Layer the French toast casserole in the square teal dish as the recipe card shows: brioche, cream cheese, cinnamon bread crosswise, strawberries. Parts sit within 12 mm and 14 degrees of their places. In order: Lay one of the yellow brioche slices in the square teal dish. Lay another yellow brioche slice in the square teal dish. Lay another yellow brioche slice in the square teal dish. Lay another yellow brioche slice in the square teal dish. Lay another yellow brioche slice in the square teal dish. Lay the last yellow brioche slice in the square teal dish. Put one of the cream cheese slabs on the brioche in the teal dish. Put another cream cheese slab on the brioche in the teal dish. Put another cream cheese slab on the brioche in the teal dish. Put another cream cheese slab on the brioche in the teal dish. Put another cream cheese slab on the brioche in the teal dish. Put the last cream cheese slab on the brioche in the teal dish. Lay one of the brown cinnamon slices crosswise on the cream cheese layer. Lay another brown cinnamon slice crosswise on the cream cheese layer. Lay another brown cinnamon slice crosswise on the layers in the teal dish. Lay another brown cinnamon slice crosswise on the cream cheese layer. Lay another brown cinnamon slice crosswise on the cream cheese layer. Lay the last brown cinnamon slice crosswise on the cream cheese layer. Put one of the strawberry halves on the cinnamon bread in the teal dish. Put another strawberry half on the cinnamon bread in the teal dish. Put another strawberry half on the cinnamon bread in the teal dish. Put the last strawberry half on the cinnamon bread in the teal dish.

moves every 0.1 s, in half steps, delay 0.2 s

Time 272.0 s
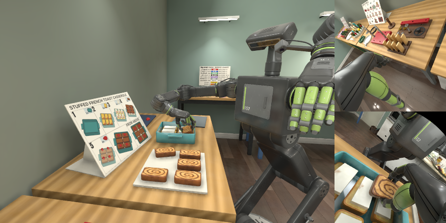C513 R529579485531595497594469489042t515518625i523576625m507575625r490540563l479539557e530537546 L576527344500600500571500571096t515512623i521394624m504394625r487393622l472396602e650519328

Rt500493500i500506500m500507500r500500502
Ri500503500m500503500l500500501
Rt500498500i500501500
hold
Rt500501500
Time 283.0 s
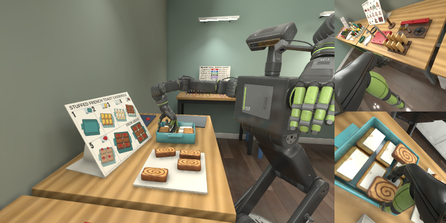C513 R499580489469595504594532489060t515509624i524584626m507585625r490540566l479539560e530522547 L576527344500600500571500571096t515512623i521394624m504394625r487393622l472396602e650519328

R494456417501526496500
R491474389500544492500
R488486377495558491500e473492414
R490494376493564489500e480494418
R490496378491566490500
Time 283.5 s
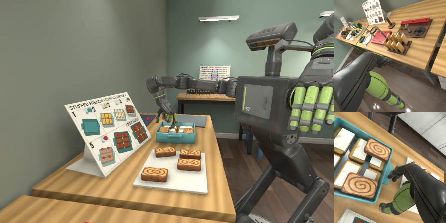C513 R497568469475596511590527465065t515507624i524587626m507587625r490540566l479539560e524518535 L576527344500600500571500571096t515512623i521394624m504394625r487393622l472396602e650519328

R490500378492566492500
R490500378490566492500
R488500379488566495500e500502436
R488502379487566497500e502498439
R491504380485566498500e505498441
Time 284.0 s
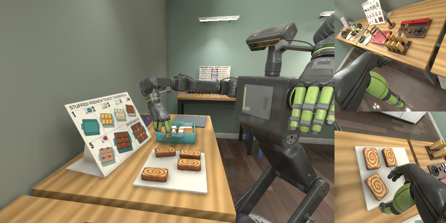C513 R494567435493599514553515417066t515507624i524587626m507587625r490540566l479539560e520519512 L577527344500600500571500571096t515512623i521394624m504394625r487393622l472396602e650519328

R490510383485564500500e508500436
R491516387486558502500e510506429
R491524395488550501500e515510424
R495540427490534503500e514514444
R498546461495520503500e508522469
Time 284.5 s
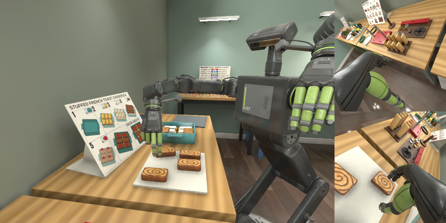C513 R492570401501600504498504400066t515506624i524587626m507588625r490540566l479539560e522518493 L577527344500600500571500571096t515512623i521394624m504394625r487393622l472396602e650519328

R497530488497510503500e503518487
R498506501
hold
hold
R501522502
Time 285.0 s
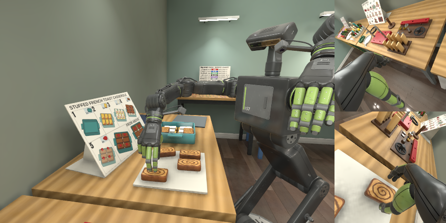C513 R491578393500600500484500401066t515506624i524587626m507588625r490540566l479539560e524522485 L576527344500600500571500571096t515512623i521394624m504394625r487393622l472396602e650519328

R500544500501498502500
R500548500
R501540502
R501522504
R501506504
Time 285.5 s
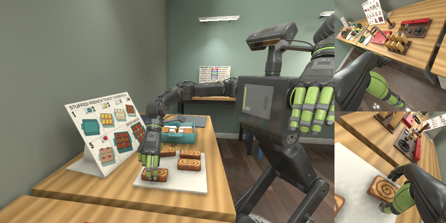C513 R490587392500600501485500401066t515506624i524587626m507588625r490540566l479539560e524526484 L576527344500600500571500571096t515512623i521394624m504394625r487393622l472396602e650519328

hold
Rt500507500i500495500m499494500
Rt500512500i500489500m499488500
Rt500502500i499500500m500499500
Rt500502500i499500500m500499500r500500499l500500499
Rt500502500i500500499m500500499
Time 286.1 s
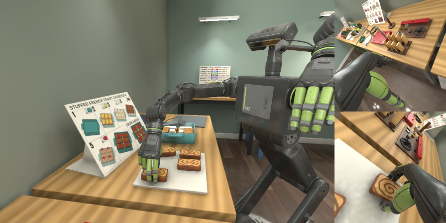C513 R490589392499600500485500401055t515512624i524582626m506582625r490540566l479539560e524528484 L577527344500600500571500571096t515512623i521394624m504394625r487393622l472396602e650519328

Rm500497500r500500498l500500498
hold
Ri500499500
Rt500502500
Rm500499500
R502496501t500503500i500498501r499500499
R502496501498500499500m500498500l500501499
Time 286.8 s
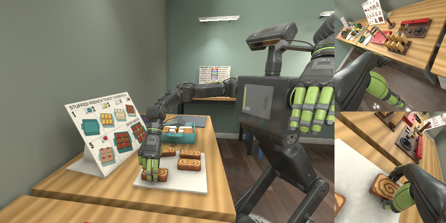C513 R490589392499600500485500401049t515516624i524580625m506580625r491540564l479539557e524528484 L577527344500600500571500571096t515512623i521394624m504394625r487393622l472396602e650519328

Ri500498500r500501499
Rt500503500
Ri500498500m500498500
hold
Rt500503500i500498500
Rm500498499
Rt500504499i500498499
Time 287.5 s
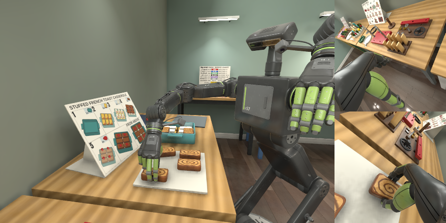C513 R490589392500600500485500401046t515517625i524578626m506578626r490541562l479540557e524529484 L577527344500600500571500571096t515512623i521394624m504394625r487393622l472396602e650519328

Rm500498499
R501492502i500498500m500498500
R501486504
R503466510500498500500
R505446519500492500500e494468518 Le498500501
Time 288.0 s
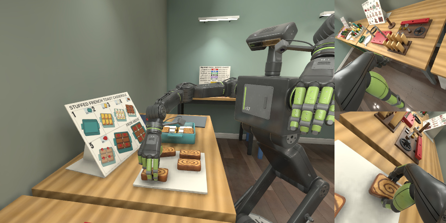C513 R490588392500600500485500401043t515519624i524577625m506577625r490541562l479540557e524528484 L577527344500600500571500571096t515512623i521394624m504394625r487393622l472396602e650519328

R513434548500480500500e488462549
R520436582500466500500e481476575
R526450605500452500500e482494590
R526464615499442498500e490502587
R530480620501438498500e497508582
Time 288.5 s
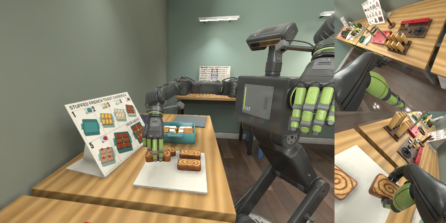C513 R494573405499600500505500400043t515519624i524577625m506577625r490541562l479540557e521521495 L577527344500600500571500571096t515512623i521394624m504394625r487393622l472396602e650519328

R530482620501436498500
R530484620501436498500
R530488622501436498500
R531492624501436498500e507506558
R531494624501436498500e511496555
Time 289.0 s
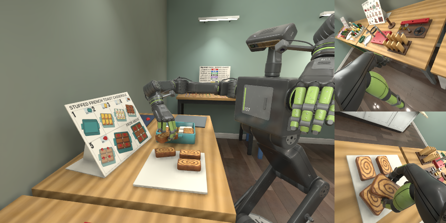C513 R501568437499600500559500420043t515519624i524577625m506577625r490541562l479540557e520523518 L577527344500600500571500571096t515512623i521394624m504394625r487393622l472396602e650520328

R530496622501436498500
R530500622501438498500
R529502618501444498500
R525510611501454498500e524502560
R521520586502468499500
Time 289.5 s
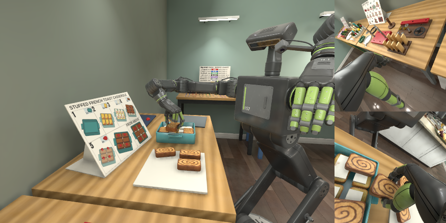C513 R510568470499600499594500466043t515519624i524577625m506577625r490541562l479540557e524524536 L577527344500600500571500571096t515512623i521394624m504394625r487393622l472396602e650519328

R515526558502480499500
R508520529
R503506510
hold
hold
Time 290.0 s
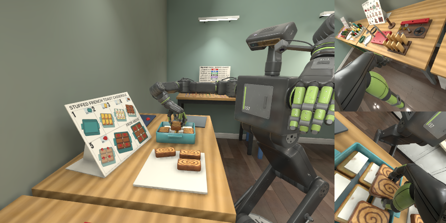C513 R514573487500600500599500487043t515519624i524577625m506577625r490541562l479540557e529526547 L576527344500600500571500571096t515512623i521394624m504394625r487393622l472396602e650519328

R502518501500498500500
R501536502
R501540502
R501532502
R502516501t500500501i500501500m500501500
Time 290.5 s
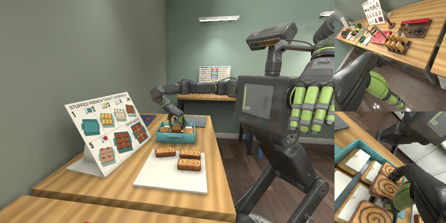C513 R514578487500600500599500488043t515519624i524577625m506577625r490541562l479540557e529528547 L577527344500600500571500571096t515512623i521394624m504394625r487393622l472396602e650519328

R502504501t500495500i500504500m500504500r500500502l500500501
Rt500493500i500506500m500506500r500499503l500500502
Rt500494500m500505500
Rt500496500m500504500
Rt500498500r500500501l500499501
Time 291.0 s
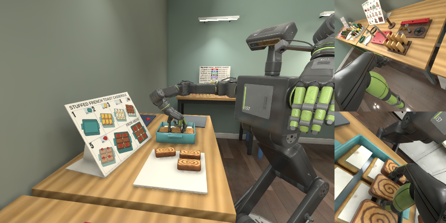C513 R514582487500600500599500488051t515514624i524580625m506580625r490541564l478540558e529530547 L577527344500600500571500571096t515512623i521394624m504394625r487393622l472396602e650519328

hold
hold
hold
R501472502
R499442498500502500500t500495500i500505500m500506500
R495418481498514501500e496464493 Le500500500
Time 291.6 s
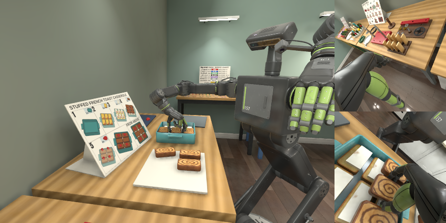C513 R514582487500600500599500488057t515511624i524582625m506583625r490540566l478539559e529530547 L576527344500600500571500571096t515512623i521394624m504394625r487393622l472396602e650519328

R487410460500530500500m500503500
R476424432500548500500
R465448408500562500500m500499500
R460468395500568500500e483480453
R461480390500570500500
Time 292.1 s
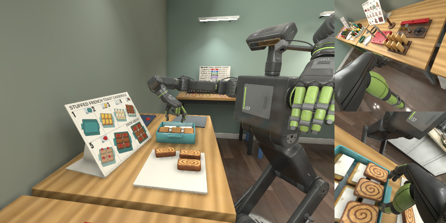C513 R510562478500600500594500466066t515506624i524587625m506588625r490540566l478539559e527522542 L577527344500600500571500571096t515512623i521394624m504394625r487393622l472396602e650519328

R461486390501570502500
R461490390499570502500
R460496389499570502500e490484447
R458498389499568502500e492478440
R459502393499564504500
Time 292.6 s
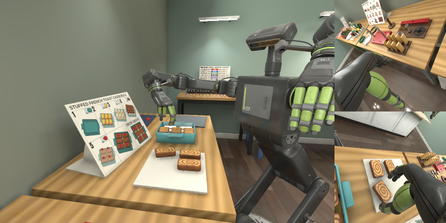C513 R500556451501600501559500420066t515506624i524587625m506588625r490540566l478539559e522518528 L576527344500600500571500571096t515512623i521394624m504394625r487393622l472396602e650519328

R463510400499556504500
R471522423499538502500
R481528451499522502500
R490522480499510502500
hold
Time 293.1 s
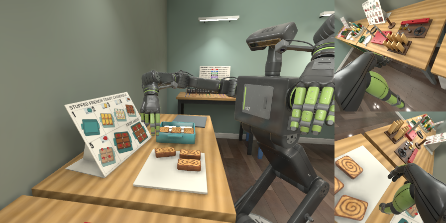C513 R488558420501600500504500400066t515506624i524587625m506588625r490540566l478539559e521514509 L577528344500600500571500571096t515512623i521394624m504394625r487393622l472396602e650519328

hold
hold
B500499501
B496493505
B491481512
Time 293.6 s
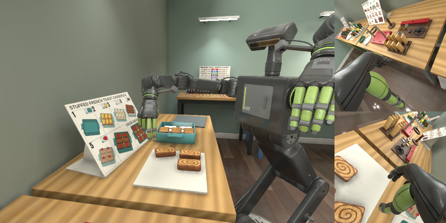C513 R487561417500600500499500400066t515506624i524587625m506588625r490540566l478539559e520515507 L577527344500600500571500571096t515512623i521394624m504394625r487393622l472396602e650519328

B485468521
B480457528
B477450532
B476447533
B477450532
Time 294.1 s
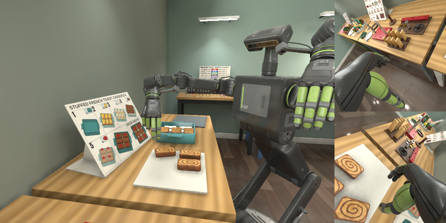C513 R491561422500600500505500400066t515506624i524587625m506588625r490540566l478539559e519515516 L585528355500600500566500575096t515512623i521394624m504394625r487393622l472396602e659518344

B480456529
B485466523
B490478515
B496491506
hold
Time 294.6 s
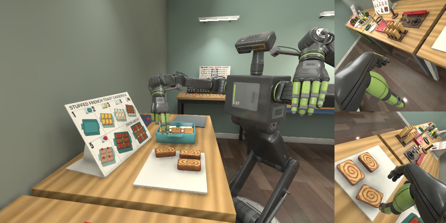C513 R498561436500600500517500401066t515506624i524587625m506588625r490540566l478539559e515515530 L598527380500600500558500582096t515512623i521394624m504394625r487393622l472396602e674519376

hold
hold
hold
hold
hold
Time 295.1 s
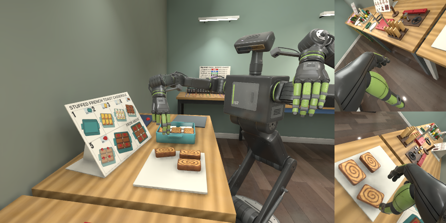C513 R498561436500600500518500402066t515506624i524587625m506588625r490540566l478539559e514515531 L599528380500600500557500582096t515512623i521394624m504394625r487393622l472396602e675519379

hold
hold
hold
R502514506
R501534510
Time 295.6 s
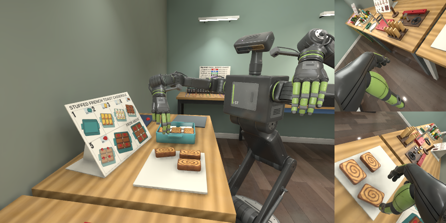C513 R498561436500600500518500402066t515506624i524587625m506588625r490540566l478539559e514515531 L600527381500600500557500582096t515512623i521394624m504394625r487393622l472396602e675519379

R500552508
R500560506
R501556504
R501542504
R501522502
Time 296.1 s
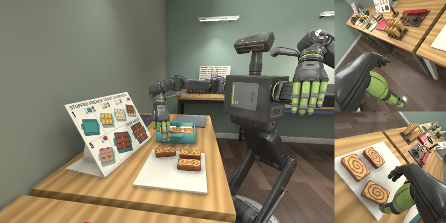C513 R498570437500600500518500402066t515506624i524587625m506588625r490540566l478539559e514521532 L600527381500600500557500582096t515512623i521394624m504394625r487393622l472396602e675519379

hold
hold
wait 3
R501496504
hold
hold
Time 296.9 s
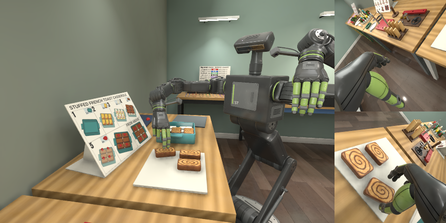C513 R498578437500600500518500402066t515506624i524587625m506588625r490540566l478539559e514524532 L600527381500600500557500582096t515512623i521394624m504394625r487393622l472396602e675519379

hold
R502520501500498500500e500508494
R506544498e502516493
R506550498499498498500
R502542501
R501522502
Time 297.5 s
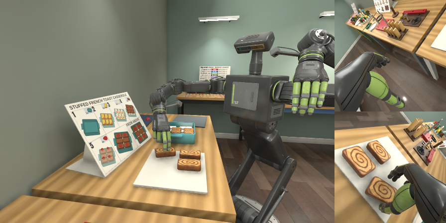C513 R498581437500600500518500402066t515506624i524587625m506588625r490540566l478539559e514526532 L600527381500600500557500582096t515512623i521394624m504394625r487393622l472396602e675519379

hold
hold
Rt500506500i500494500m500494500
Rt500512500i500488500m500488500
Rt500501500i500499500m500499500
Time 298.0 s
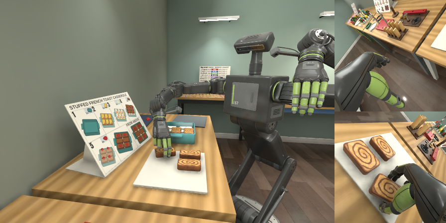C513 R499589437501600500519500402066t515506624i524587625m506588625r490540566l478539559e514530531 L600527381500600500557500582096t515512623i521394624m504394625r487393622l472396602e675519379

Rt500502500i500500499m500499500r500500499l501500499
Rt500502500i500500499m500499500r500500498
Ri500497500m500497500
Rl500500499
Rt500502500
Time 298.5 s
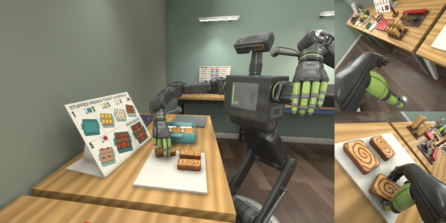C513 R499589437501600500519500402054t515512624i524581625m506581625r490540565l479539559e514530531 L600527381500600500557500582096t515512623i521394624m504394625r487393622l472396602e675519379

Ri500499500m500499500
Rt500502500r500501499
R503498503501500502500t500503500i500498500m500498500l500500499
hold
Ri500498500r499500499
R501498502498500501500t500503500i500498500m500498500l500501499
hold
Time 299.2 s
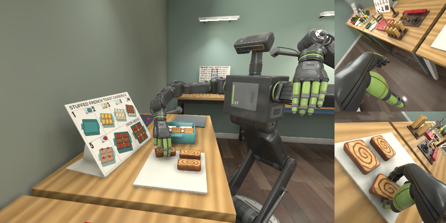C513 R499589437500600500519500402048t515516625i524579625m506579625r491541563l479539557e514529531 L600527381500600500557500582096t515512623i521394624m504394625r487393622l472396602e675519379

Ri500498500
Rt500503500i500498500m500498500
Rm500498499
Rt500503499i500498500m500498499
R501494504t500504499m500497499
R501486504i500498500m500498500
R502466506500498500500
R506448515499492498500
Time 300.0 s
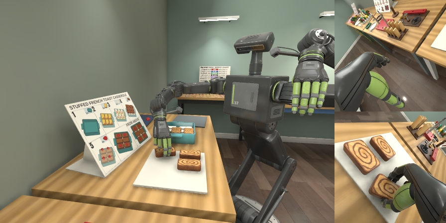C513 R499588437500600500519500402044t515518624i524577625m506577625r490541562l478540556e514529531 L600527381500600500557500582096t515512623i521394624m504394625r487393622l472396602e675519379

R517434541495480497500
R528428567491468498500i500498500e491480567
R539440591488456495500e492490579
R546456604488446493500m500498500
R548472609489442490500
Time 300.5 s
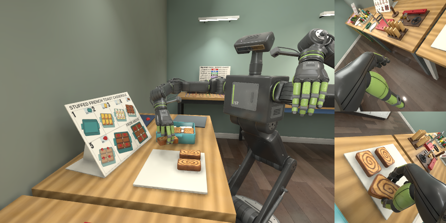C513 R501576443501600497529497404043t515519624i524576626m506576625r490541562l478540556e512525541 L600528381500600500557500582096t515512623i521394624m504394625r487393622l472396602e675519379

R548480611491440488500
R550484611490440486500e508516562
R550488611492442486500e511514557
R548492611494442485500t500502500e511512549 Le500500500
R548496611494442485500r500500501l501499501e512514544
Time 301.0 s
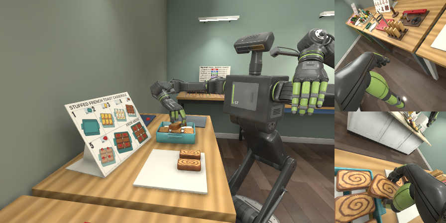C513 R514567470511599489572485432042t515519624i524576626m506576626r490541562l478540556e513528562 L599527381500600500557500582096t515512623i521394624m504394625r487393622l472396602e675519379

R549502607496448486500e514514546
R545506598499456488500t501502500e515510541
R535520576499468490500r500500501l500500501e513510532 Le500502500
R524528550500480494500
R512520524t500502500
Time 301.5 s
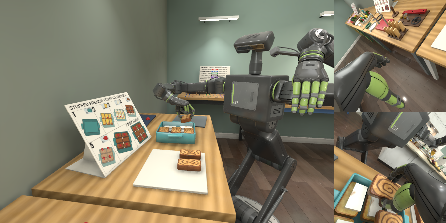C513 R528566500527596492593472477043t515518624i524575626m506576626r490541563l479539557e517531576 L599527381500600500557500582096t515512623i521394624m504394625r487393622l472396602e675518379

R504504507i500499500
hold
hold
Rr500500501
hold
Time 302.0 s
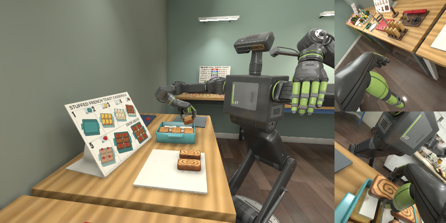C513 R533570509531595496594469489043t515517625i524575626m506576626r490541564l478539558e519533579 L599527381500600500557500582096t515512623i521394624m504394625r487393622l472396602e675519379

R501500502
hold
R502500501
hold
hold
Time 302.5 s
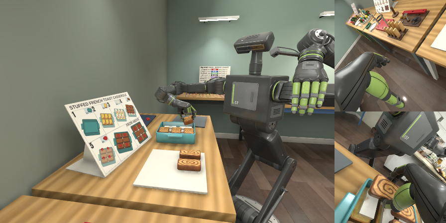C513 R533571509531595496594469488043t515517625i524575626m506576626r490541565l478539558e519533579 L599527381500600500557500582096t515512623i521394624m504394625r487393622l472396602e675519379

hold
R497516505
R494532508
R496536507499500498500
R499532504m500499500
R501520504t500500499i500502500m500502500l501500501
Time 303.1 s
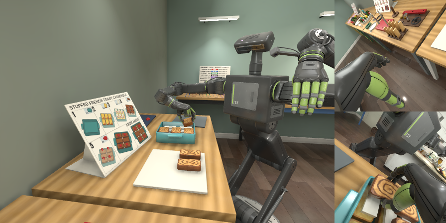C513 R532573509531595496594469488043t515517625i524576626m506576626r490541565l478539558e519534579 L600527381500600500557500582096t515512623i521394624m504394625r487393622l472396602e675519379

Rt500496500i500506500m500506500r500500501
Rt500493500i500508500m500508500l500500501
Rt500493500i500507499m500506499l500500501
Ri500503500
Rt500498500m500501500
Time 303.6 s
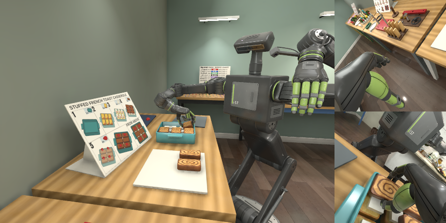C513 R532579510532595496594468489053t515513624i524581626m507581626r490541566l479539559e519536579 L599527381500600500557500582096t515512623i521394624m504394625r487393622l472396602e675519379

hold
hold
hold
R500472500
R500448494501502502500t500498500i500503500m500503500
R499444465501514504500e493478487
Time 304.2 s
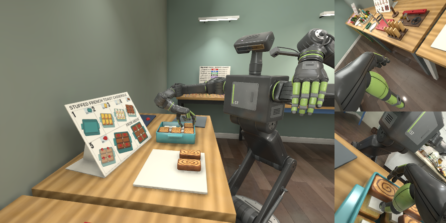C513 R532579510532595496594468489060t515509624i524584626m507584625r490541566l479539560e519536579 L599527381500600500557500582096t515512623i521394624m504394625r487393622l472396602e675519379

R499454432502528506500t500498500e486476471
R499470411502544508500
R499486403503558512500
R498494399506564513500
R499496401505566511500e492480479
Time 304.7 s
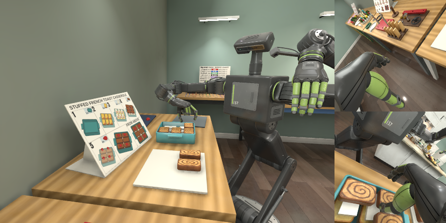C513 R531567493525596491589473464065t515507624i524587626m507587625r490541566l479539560e517531575 L599527381500600500557500582096t515512623i521394624m504394625r487393622l472396602e675519379

R498498399507566511500
R498500399507566511500
R499500397509566510500
R497500397510566508500
R497504397510566508500e496438414
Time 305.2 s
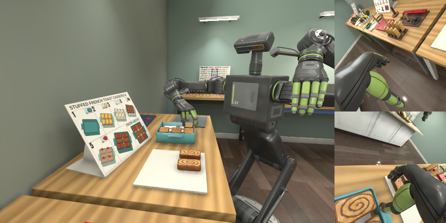C513 R529567465508599489553486416065t515507624i524587626m507587625r490541566l479539560e514526565 L599527381500600500557500582096t515512623i521394624m504394625r487393622l472396602e675519379

R498508399510564506500e504436400
R497516402509560504500e512450391
R497528410509552504500
R498540436505536503500
R498544468502522501500
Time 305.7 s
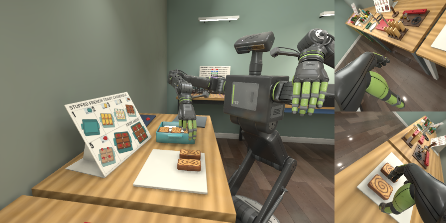C513 R527570437501600498498498400065t515507624i524587626m507587625r490541566l479539560e514512540 L600528381500600500557500582096t515512623i521394624m504394625r487393622l472396602e675519379

R498530492501512502500
hold
R501500504
hold
R501502502
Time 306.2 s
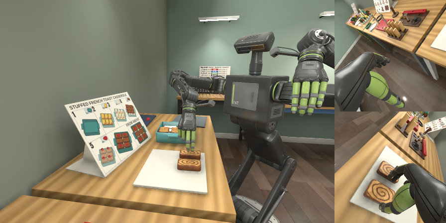C513 R527578430500600500483500402065t515507624i524587626m507587625r490541566l479539560e516512528 L599527381500600500557500582096t515512623i521394624m504394625r487393622l472396602e675519379

R501522504500498500500
R500540506
R500546506e498522494
R501540504e500520492
R501522502e499512498
